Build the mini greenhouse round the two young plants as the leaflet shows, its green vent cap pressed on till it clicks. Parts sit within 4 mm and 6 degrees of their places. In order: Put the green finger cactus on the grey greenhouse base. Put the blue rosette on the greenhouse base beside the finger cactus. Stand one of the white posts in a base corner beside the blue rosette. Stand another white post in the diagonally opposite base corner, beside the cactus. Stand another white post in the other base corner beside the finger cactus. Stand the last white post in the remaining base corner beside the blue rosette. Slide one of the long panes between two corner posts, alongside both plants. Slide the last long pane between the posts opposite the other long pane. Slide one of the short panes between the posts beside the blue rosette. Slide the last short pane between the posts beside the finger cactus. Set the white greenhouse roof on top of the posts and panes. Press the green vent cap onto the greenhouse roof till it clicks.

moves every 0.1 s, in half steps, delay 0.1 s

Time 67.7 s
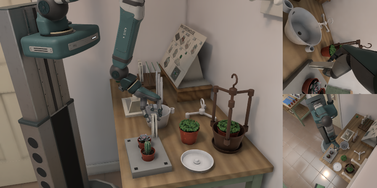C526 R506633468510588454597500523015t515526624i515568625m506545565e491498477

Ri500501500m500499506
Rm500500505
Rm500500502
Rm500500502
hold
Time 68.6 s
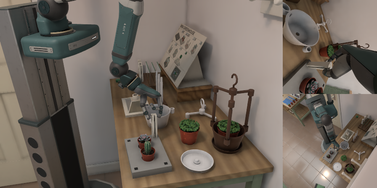C526 R506628468511588454597500523016t515525624i515569625m507543574e490494477

R516436529500490500500
R530438550500484500500
R539438567500478500500
R544436577498474500500
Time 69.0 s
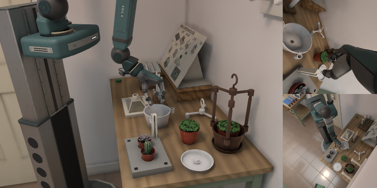C526 R511615476515588454595501531018t515523624i515570625m507543574e485480484

R545434583500474500500
R545434585500476500500
R539440589500474498500
R534448598500474498500
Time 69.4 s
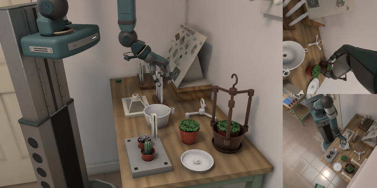C526 R520601492523587457588501548018t515523624i515570625m507543574e478467497

R524458604500472500500
R517468609500472500500
R507480614500470500500
R499492618500470498500
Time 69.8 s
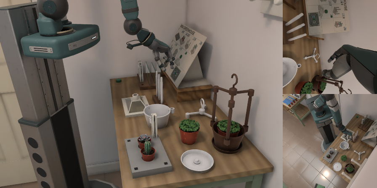C526 R525593513531587462577501564018t515523624i515570625m507543574e471459509

R495498619500470498500
R491500617502472500500
R491500617502472500500
R491500619500472500500
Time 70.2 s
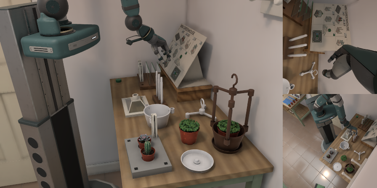C526 R525592537539587469562501579018t515523624i515570625m507543574e468459520

R489500619500472498500
R489500617500474498500
R489502617502474500500
R489502617500476500500
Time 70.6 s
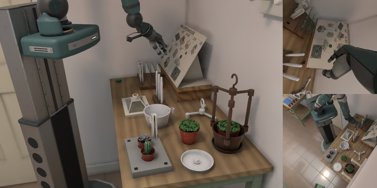C526 R523592560545586476545501589018t515523624i515570625m507543574e466461531

R487504617502476500500
R481508616502478500500
R475516612502478498500
R466524609500476498500
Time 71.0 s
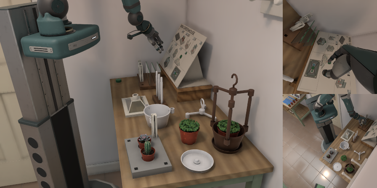C526 R521594584548586484530501595018t515523624i515570625m507543574e463464541

R458534604500478498500
R449544596500478500500
R443550591502480500500
R440554585502480500500
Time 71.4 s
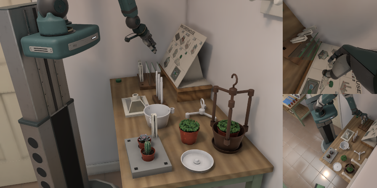C526 R513601605551586492514501599018t515523624i515570625m507543574e462472553

R438556581502480500500
R438558581500480498500
R438558581500480498500
R438556581502482500500
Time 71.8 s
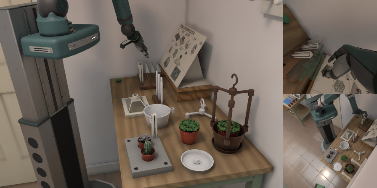C526 R501613622552585499500501600018t515523624i515570625m507543574e458483565

R445550572502484500500
R456540558500486500500
R469526537
R483510517502496500500
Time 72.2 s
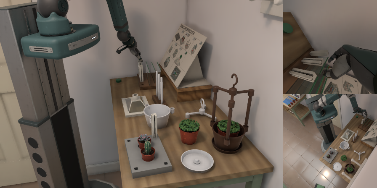C526 R491623636552585505489501599018t515523624i515570625m507543574e453495574

hold
hold
hold
hold
R498514500
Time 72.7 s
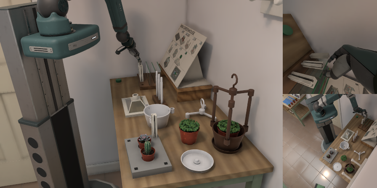C526 R490623637553585506489500599018t515523624i515570625m507543574e453495575

R498528500
R498534500
R500528502
R498518500
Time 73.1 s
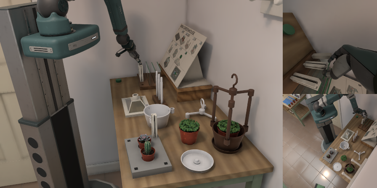C526 R490628637552585506489500599018t515523624i515570625m507543574e453499576

hold
hold
Rt501504500i500495500
R500500500
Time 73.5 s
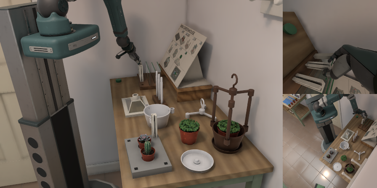C526 R490630637552585506489500599018t515524624i515570625m507543574e453502577

Rt500504500i500495500
Rt500503500i500495500
Rt500503500i500495500
Rt500503500i500495500
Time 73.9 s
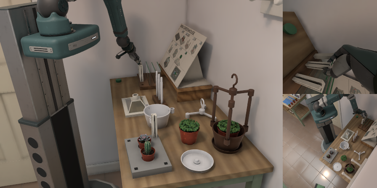C526 R490630637552585506489500599010t515528624i516563626m507543574e453502577

Rt500501500i501495500
Rt500502500i500496499
Rt500506498i501493497m500500498
Rt501511497i501491496m500500497
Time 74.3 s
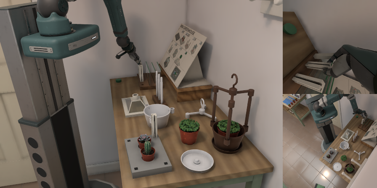C526 R490630637552585506489500599008t515528624i516560626m507543574e453502577

Ri501492497m500500497
Ri502491497m500500497
Rm500500497
Rm500500497
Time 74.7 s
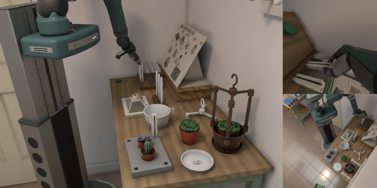C526 R490630637552585506489500599007t515529624i516560625m507543570e453502577

hold
R500496498t501509498i501492498m500500497
R500476498i500493498m500500497
R502450502t500508498m500500497
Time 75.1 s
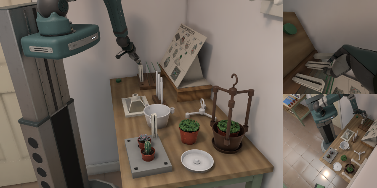C526 R490630637552585506489500599007t516530624i516560625m507544567e453501576

R505428510t500507499m500500497
R509416515i501493498m500501498
R514404525t501506498i501494498
R518396531t501506498
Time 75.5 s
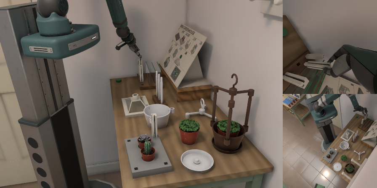C526 R491615639553585506489500599008t515530624i516560625m507544563e452491574

R521392534
R523390532
R526390524500502500500
R529394510500506502500m500500501
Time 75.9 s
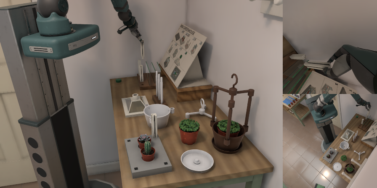C526 R496590646553585506489500599008t516529624i516560625m507545563e448475566

R535412481500512504500
R543432455502516506500
R546458424503522508500
R549478406503526508500
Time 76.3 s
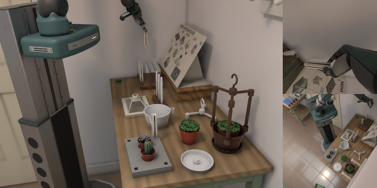C526 R503576641550586502498499600008t516529624i516560625m507544564e447467559

R550492394505526508500
R550498392505528508500
R550500392505528508500
R550500392503530508500
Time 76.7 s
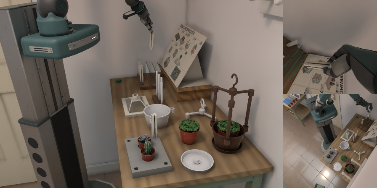C526 R512574620545589496517496598008t516529624i516560625m507544564e450460550

R550500390503530508500
R550500390505532508500
R552498390504532506500
R550500390504532506500
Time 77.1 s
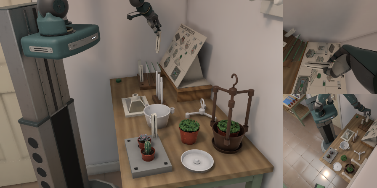C526 R521574598538592490539494592008t516529624i516560625m507544564e453456540

R550498390504532506500
R550498390506534506500
R549500388506534506500
R551500388506534506500
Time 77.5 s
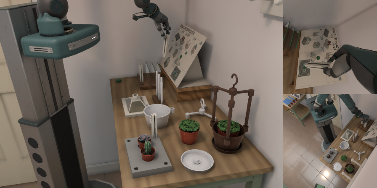C526 R531574576531594486559492580008t516529624i516560625m507544564e456454532

R549500388506534506500
R549498388506534506500
R549498386506534506500
R549498386506534504500
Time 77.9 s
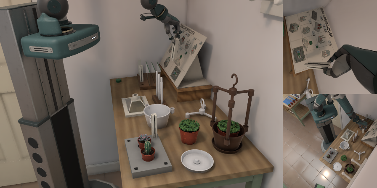C526 R540574553524596484577491563008t516529624i516560625m507544564e460453523

R547500386506534504500
R547500388506534504500
R547500386508534503500
R543498384508534501500
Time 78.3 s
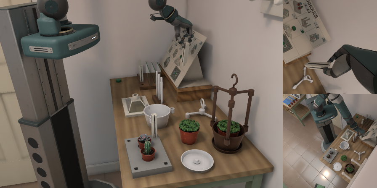C526 R550574531517597485590491542008t516529624i516560625m507544564e464454515

R531498381508534501500
R515500386508532501500
R506500425504520502500
R501498468502508500500
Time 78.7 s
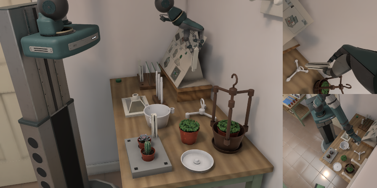C526 R555574509512599488598490519008t516529624i516560625m507544564e466455506

hold
hold
R484500455504514502500
R469500410508528501500
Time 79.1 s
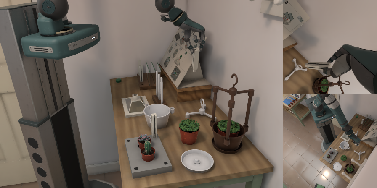C526 R555574507512599488598490517008t516529624i516560625m507544564e466455504

R452500393510534501500
R438498399510534501500
R430498403510534501500
R428500403508536499500
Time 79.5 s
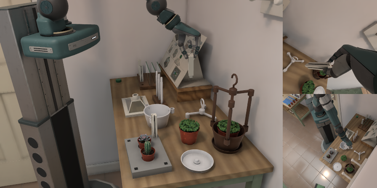C526 R544574487509599493599491492008t516529624i516560625m507544564e462452497

R428500399508536499500
R428500399510538499500
R428500401510538499500
R426500403508538499500
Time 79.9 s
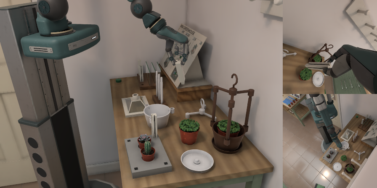C526 R530574468508600498594491466008t516529624i516560625m507544564e455449491

R426500403508538499500
R428500403508540499500
R428500405508540497500
R428500405508540497500t500507499i501495499
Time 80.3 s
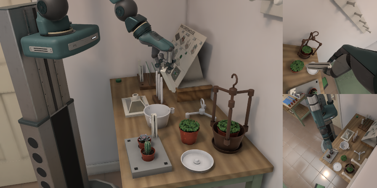C526 R515574450510599503581493442008t516529624i516560625m507544564e449447484

R429500407508540497500
R429500407508538497500
R429500407506538496500
R428500405506538496500
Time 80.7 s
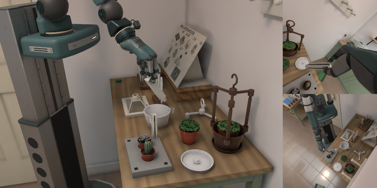C526 R502574432514599505561496421007t515530624i516561626m507545564e443446478

R426502405506540496500
R425504408506540496500
R425520416506538496500
R426540428506534496500
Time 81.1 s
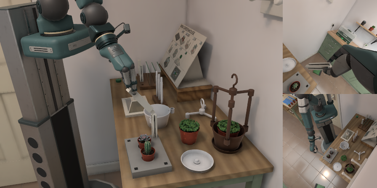C526 R486576412520598506534499406007t515531624i516561626m507545564e438448469

R436568453504526496500
R448590478502518498500
R462604503
R471608518500504500500
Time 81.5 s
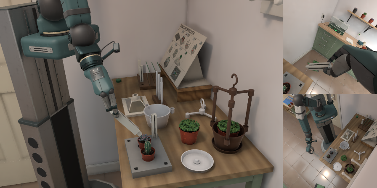C526 R476590406523597505521500402007t515531624i516561626m507545564e440455459

R476610526
R478612528
R480612528
R482606527
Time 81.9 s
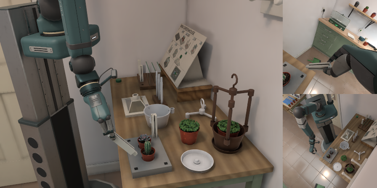C526 R471616412523597505520500402007t515531624i516561626m507545564e448477440

R484588525
R487564519
R493534511
R496512502
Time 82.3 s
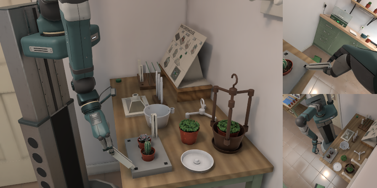C526 R469629416522597505520500402007t515531624i516561626m507545564e451490434

hold
hold
R500498500500500500500
hold
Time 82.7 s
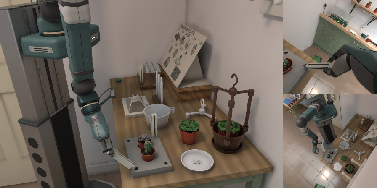C526 R469630416522597505520500402007t515531624i516561626m507545564e452492434

hold
R506494502498502496500
R510490505497504492500
R508496505
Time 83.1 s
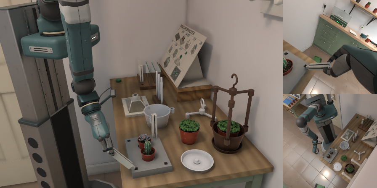C526 R469629416524597504519499402007t515531624i516561626m507545564e452492434

R504506502
R504516500
R506516502500500498500
R516502505500500496500
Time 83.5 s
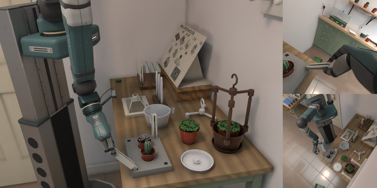C526 R471631417526596503518498402007t515531624i516561626m507545564e453493434

R527484506500500494500
R533478507501500492500
R537482509501500492500
R539484507501500492500
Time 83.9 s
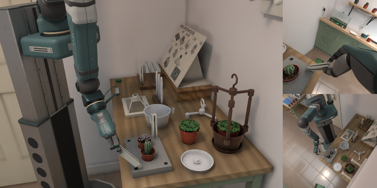C526 R476628418530595504518498402007t515531624i516561626m507545564e456492436

R539484507501500492500
R539488509503500490500
R539492509503500490500
R541496509501500490500
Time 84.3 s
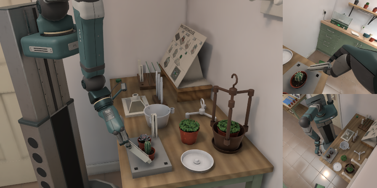C526 R484625419536593505518498402007t515531624i516561626m507545564e459490439

R539498507501500490500
R525504506
R508506503
hold
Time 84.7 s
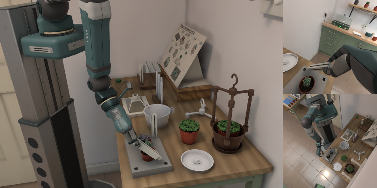C526 R490625421541591506518498402007t515531624i516561626m507545564e463491442

hold
R502500500
hold
R500498500
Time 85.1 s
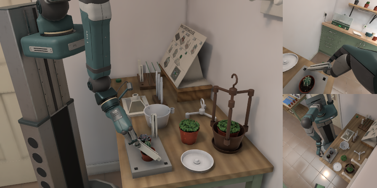C526 R490626421541591506518498402007t515531624i516561626m507545564e463492441

R498486500
R496476498
R486484497500500504500
R478498496498498506500
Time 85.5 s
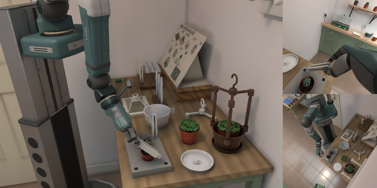C526 R490623420541591505518498402007t515531624i516561626m507545564e463489442

R482504495t502505498
R492504499500500502500
hold
R500500500
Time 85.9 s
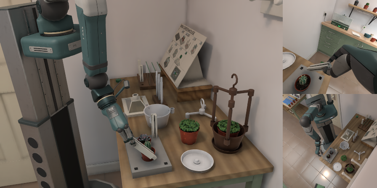C526 R487623420538592505518498402008t516530624i516561626m507545564e461489441

hold
hold
hold
R484488497496500504500
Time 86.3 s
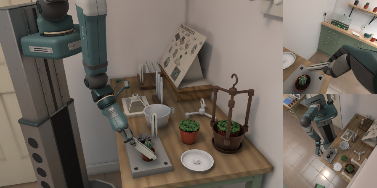C526 R487623420538592505518498402008t516530624i516561626m507545564e461489441

R463480493494498506500
R449488490491498511500
R445506490491498511500
R453524492493498511500
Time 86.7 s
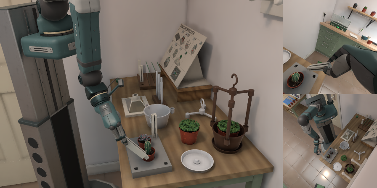C526 R479621418533594501520494402008t516530624i516561626m507545564e457486440

R463530493495498508500
R480522496496498506500
R492508499
Rt499505499
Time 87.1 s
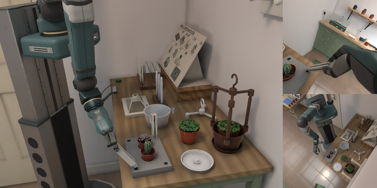C526 R473626417528596499521492403008t516530624i516561626m507545564e454491435

hold
hold
hold
hold
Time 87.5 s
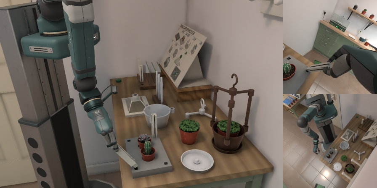C526 R472626417528596499521492403008t515530624i516561626m507545564e454491435

R500506502
R500514502500498500500
R502518502
R506516502
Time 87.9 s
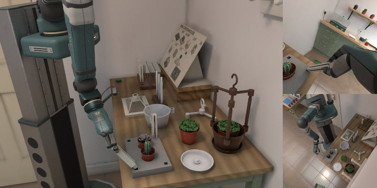C526 R473628417528596498522492403008t515530624i516561626m507545564e454493435

R518504505502500496500
R531488506501500492500
R537482507501500490500
R539484509501500490500
